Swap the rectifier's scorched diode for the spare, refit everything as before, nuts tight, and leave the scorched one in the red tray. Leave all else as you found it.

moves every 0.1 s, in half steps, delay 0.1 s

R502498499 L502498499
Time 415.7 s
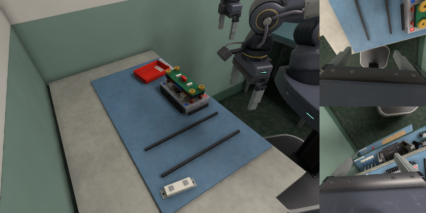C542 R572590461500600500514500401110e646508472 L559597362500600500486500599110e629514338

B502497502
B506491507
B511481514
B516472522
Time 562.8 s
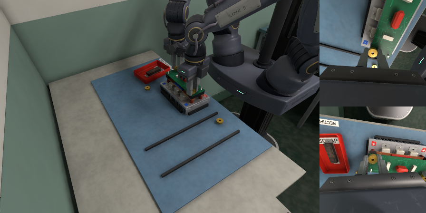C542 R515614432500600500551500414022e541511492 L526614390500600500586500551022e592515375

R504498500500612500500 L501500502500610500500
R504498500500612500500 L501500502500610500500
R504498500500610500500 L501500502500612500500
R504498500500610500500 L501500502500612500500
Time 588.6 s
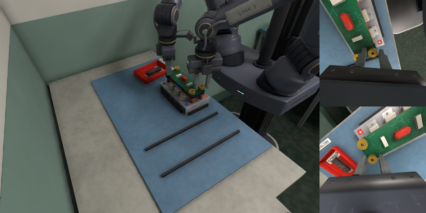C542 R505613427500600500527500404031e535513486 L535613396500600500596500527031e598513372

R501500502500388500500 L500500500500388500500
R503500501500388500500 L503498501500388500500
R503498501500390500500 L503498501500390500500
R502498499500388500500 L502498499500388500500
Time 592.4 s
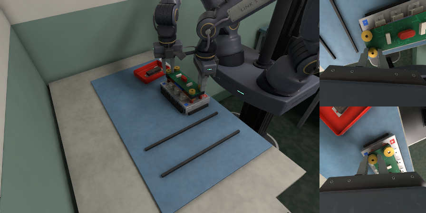C542 R505613427500600500600500492022e531516490 L535613396500600500509500600022e598511379

R502498499500612500500 L500500500498612501500
R502498499500612500500 L500500500500612500500
R502498499500610500500 L500500500500610500500
R502498499500612500500 L502500499500612500500
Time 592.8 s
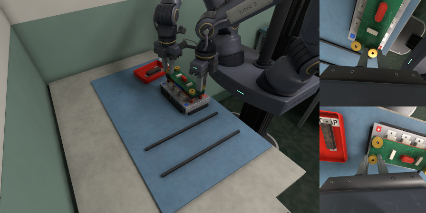C542 R505614427500600500559500419022e535514487 L535613396500600500580500559022e598513373

R502498499500610500500 L502500499500610500500
R502498499500610500500 L503500501500610500500
R502498499500612500500e508494488 L503500501500614500500
R502498499500612500500 L503500501500612500500
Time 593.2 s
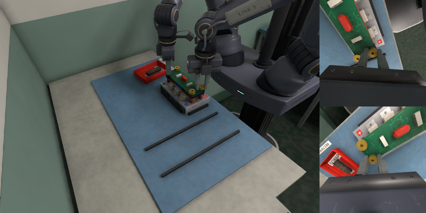C542 R505614427500600500479500402022e538512484 L535613396500600500598500479022e597516367

R502498499500612500500 L503500501500610500500
R502498499500612500500 L503500501500612500500
R502498499500610500500 L503500501500610500500
R502498499500602500510 L503500501500602500510
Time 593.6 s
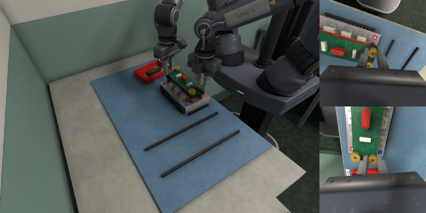C542 R505614427500600500413500452022e542510480 L535614396500600500549500413022e596519362

R502498499500564500509 L503500501500564500509
R502498499500516500500 L502500499500516500500
R502498499500456500500 L502500499500456500500
R502498499500408500500 L503498501501410502500
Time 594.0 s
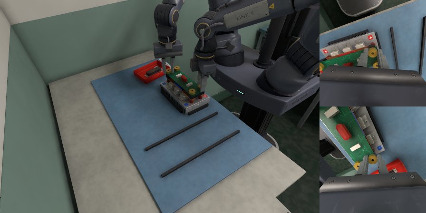C542 R505614427500600500401500487022e543510479 L535614396500600500513500401029e596521360

R501498504500390500500 L501498502501390502500
R501498504500386500500 L503498501500386500500
R501500502500388500500 L501498502500388500500
R503500501500388500500 L502500499500388500500
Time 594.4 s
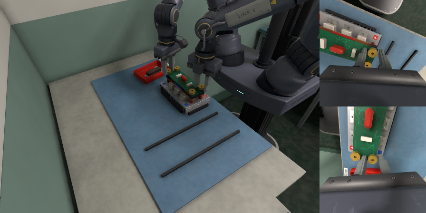C542 R505613427500600500445500416031e539512483 L535614396500600500584500446031e597516366

R503500501500388500500 L502498499500388500500
R503498501500388500500e479512517 L503498501500388500500
R503498501500390500500 L501498502500390500500
R500500500500390500500 L501500502500390500500
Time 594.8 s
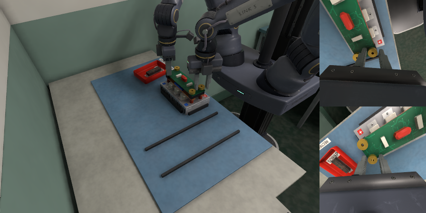C542 R505613427500600500527500404031e535514487 L535614396500600500596500527031e598514372

R502500499500390500500 L502498499500390500500
R503498501500390500500 L502498499500390500500
R503498501500390500500 L503498501500390500500
R501500502501388502500 L503500501500388500500
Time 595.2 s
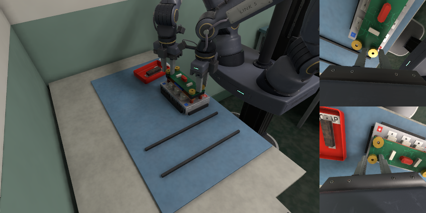C542 R505613427500600500590500456031e532516489 L535614396500600500544500590031e598511378

R502500499500388500500 L502500499500388500500
R502498499500390500500 L502498499500392500500
R501498502500390500500 L501498502500390500500
R503498501500388500500 L501498502500388500500
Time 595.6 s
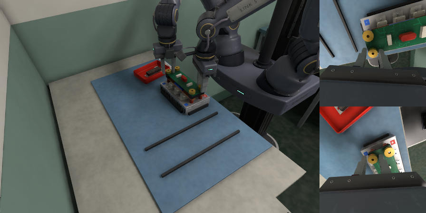C542 R505613427500600500593500538031e528518492 L535614395500600500462500593031e598510384

R502500499500388500500e478518515 L503500501500388500500
R502500499500388500500 L502500499501388502500e500494539
R503498501500388500500 L502500499500388500500
R503498501500388500500 L503498501500390500500
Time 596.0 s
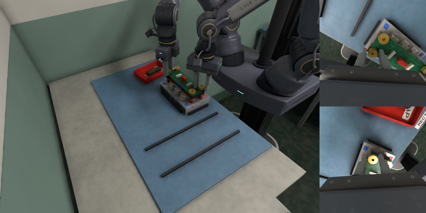C542 R505614427500600500532500595031e524521495 L535614395500600500405500532031e598508392

R502500499500392500500 L503498501500392500500
R502498499500390500500 L503498501500388500500
R503498501500392500500 L502500499500392500500
R503498501500398500469 L502500499500400500469
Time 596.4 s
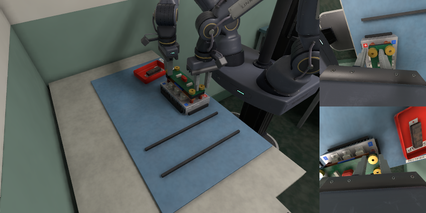C542 R505613427500600500452500588031e520525497 L535614396500600500413500451031e598508400

R502500499500434500500 L502498499498436501500
R502500499500474500500 L503498501498474501500
hold
hold
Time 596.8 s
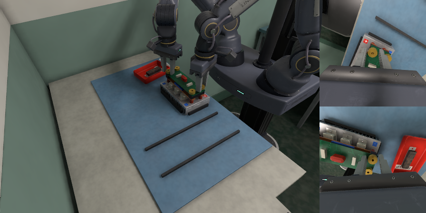C542 R505614427500600500421500562023e519527498 L535614396500600500439500421027e598508404

hold
hold
hold
R502498499498546501500e504496499 L502498499500546500500
R502498499498594501500 L502500499500594500500
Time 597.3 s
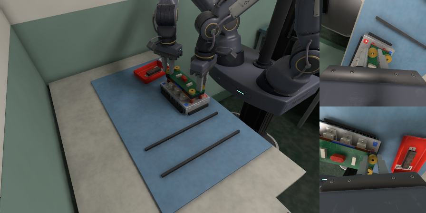C542 R505614427500600500425500566022e519526498 L535614396500600499434500425022e598508402

R502498499500608500500 L502500499500608500500
R502498499500612500500 L502500499500612500500
R502498499500610500500 L502500499500610500500
R502498499500610500500 L502500499500610500500
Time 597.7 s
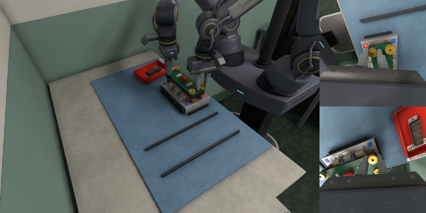C542 R505614427500600500497500600022e523522495 L535614396500600500400500497022e598508393

R502498499501610502500 L502500499500610500500
R502498499501612502500 L502500499500612500500
R502498499500612500500 L502500499500610500500
R502498499500612500500 L502498499500612500500
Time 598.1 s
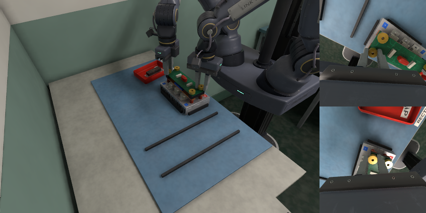C542 R505614427500600500573500569022e528518492 L535614396499600500431500573022e599509386

R502498499500610500500 L502498499500612500500
R502498499501612502500e513492489 L502500499500612500500
R502498499501610502500 L502500499500610500500
R502498499500612500500 L502500499498610501500
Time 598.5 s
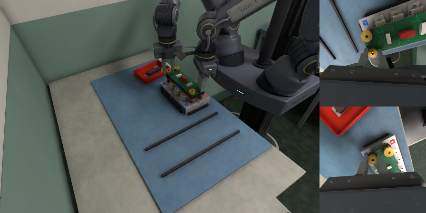C542 R505614427500600500600500492022e531516490 L535614396500600500509500600022e598511379

R502498499500612500500 L502500499498612501500
R502498499500612500500 L500498500498612501500
R502498499500614500500 L502498499498614501500
R502498499501610502500 L502500499498610501500
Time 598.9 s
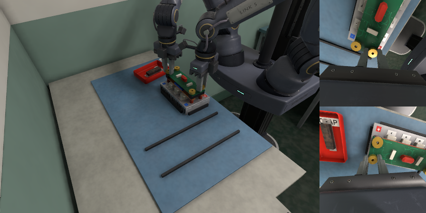C542 R505614427500600500559500419022e535514487 L535614396500600500580500559022e598513373

R502498499501610502500 L502500499498610501500
R502498499500612500500 L503500501500612500500
R502498499500612500500 L503500501500612500500
R502498499500612500500 L503498501500612500500
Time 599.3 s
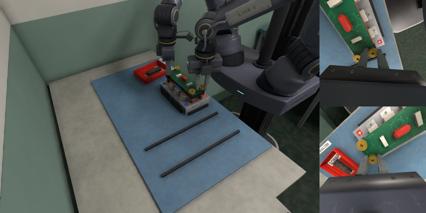C542 R505614427500600500480500402022e538512483 L535614396500600500598500480022e597516367

R502498499500612500500 L503500501500612500500
R502498499500614500500 L503500501500614500500
R502498499500614500500e510496486 L503500501500614500500
R502498499500604500510 L503500501500604500510
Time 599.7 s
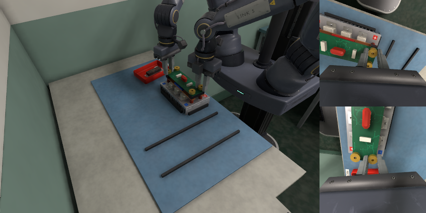C542 R505614427500600500413500451022e542511480 L535614396500600500549500413022e596519362

R502498499500566500509 L502498499500566500509
R502498499500516500500 L502498499500516500500
R502498499500456500500 L503500501501456502500
R502498499500408500500 L503500501501410502500
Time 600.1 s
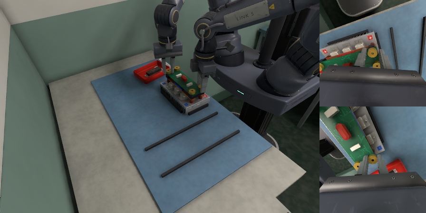C542 R505614427500600500402500482028e542510480 L535614395500600500518500402032e596520361

R501498504500390500500 L501498502500390500500
R501498504500386500500 L501498502500386500500
R503500501500388500500 L500498500500388500500
R502500499500390500500 L502498499500390500500
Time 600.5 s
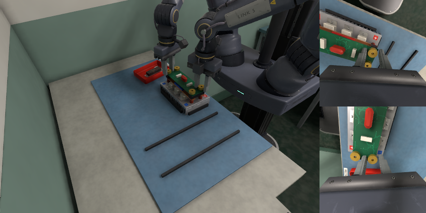C542 R505614427500600500446500416031e539512483 L535614396500600500584500445031e597516366

R503500501500388500500 L503498501500388500500
R501498502500388500500 L503500501500388500500
R503498501500388500500 L503500501500388500500
R502500499500390500500 L502498499500390500500
